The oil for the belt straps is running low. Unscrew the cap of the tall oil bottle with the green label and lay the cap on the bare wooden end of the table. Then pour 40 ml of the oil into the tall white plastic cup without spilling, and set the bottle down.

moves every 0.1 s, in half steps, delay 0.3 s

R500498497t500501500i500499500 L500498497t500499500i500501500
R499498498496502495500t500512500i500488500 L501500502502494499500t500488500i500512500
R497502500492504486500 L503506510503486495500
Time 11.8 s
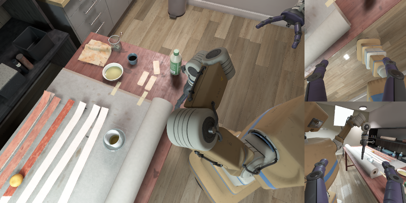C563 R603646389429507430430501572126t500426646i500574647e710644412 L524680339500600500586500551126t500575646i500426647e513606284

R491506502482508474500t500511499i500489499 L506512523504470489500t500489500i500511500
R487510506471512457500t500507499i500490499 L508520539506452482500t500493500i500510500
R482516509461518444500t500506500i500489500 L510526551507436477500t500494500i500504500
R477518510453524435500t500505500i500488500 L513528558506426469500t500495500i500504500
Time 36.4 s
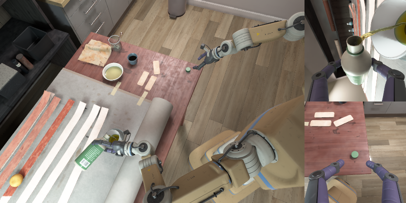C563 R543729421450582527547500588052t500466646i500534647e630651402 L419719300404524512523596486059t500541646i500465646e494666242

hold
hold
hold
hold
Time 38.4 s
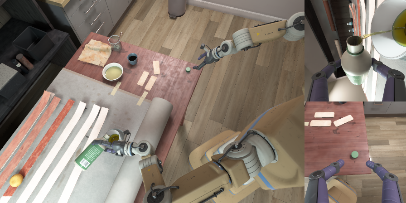C563 R543729421450582527547500588052t500466646i500534647e630651402 L419719300404524512523596486059t500541646i500465646e494666242

L504494499508500494500
L503492500517500486500
L503488498524500478500
L505484496527500476500
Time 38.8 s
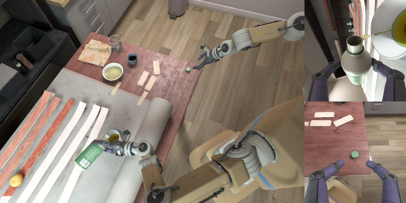C563 R543729421450582527547500588052t500466646i500534647e630651402 L419719301404525512523596487059t500541646i500465646e494666242

L505482496527498476500
L504482499523500477500
L504482499518500481500
L506482498513500487500
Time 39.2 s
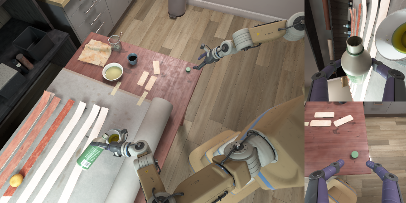C563 R543729421450582527547500588052t500466646i500534647e630651402 L419717301409536518538593504059t500541646i500465646e497660238

L504488499508500494500
hold
hold
L504494499
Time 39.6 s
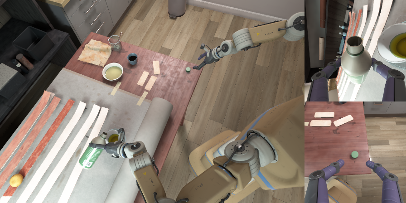C563 R543729421450582526547500588052t500466646i500534647e630651402 L420715301414545523549586515059t500541646i500465646e499657235

hold
hold
hold
hold
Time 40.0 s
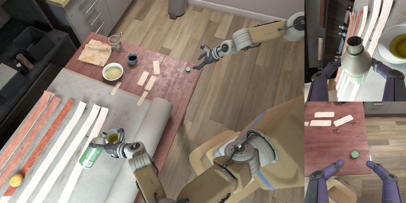C563 R543729421450582526547500588052t500466646i500534647e630651402 L420715301414545523549586516059t500541646i500465646e500656234

hold
hold
L503494498500498500500
L503496495504496499500
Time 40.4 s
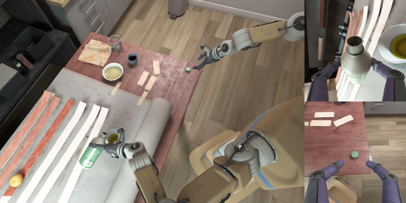C563 R543729421450582527547500588052t500466646i500534647e630651402 L420715301414545523549586516059t500541646i500465646e500656234

L504496492510492500500
L504496489513490500500
L504498486516486498500
L503500485520482497500
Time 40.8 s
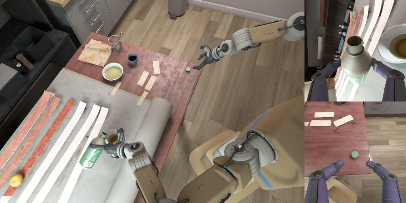C563 R543729421450582527547500588052t500466646i500534647e630651402 L419715300414545523550585518059t500541646i500465646e500656234

L503500482525478496500
L504498479527478496500
L503498478529478498500
L503498478529476498500
